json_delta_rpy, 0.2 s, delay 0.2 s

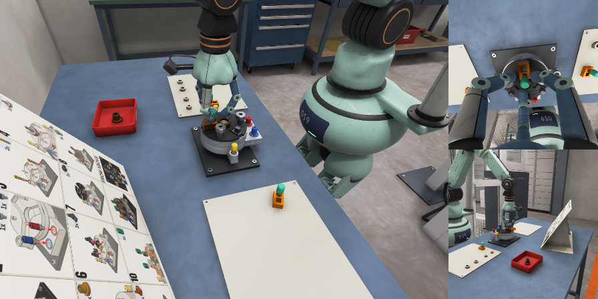R 430 71 123, 0 -1 -100, -59 -81 1, 31, tips 0 -23 147, 20 11 147, -20 11 147. Base. Camera 565 538 453, -25 -69 -68, -95 30 4

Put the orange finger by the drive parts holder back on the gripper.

{"arm": {"position": {"x": -6.6, "y": 14.4, "z": 23.6}, "rotation": {"roll": 0.0, "pitch": -0.1, "yaw": 10.9}, "grip": 0.21}}
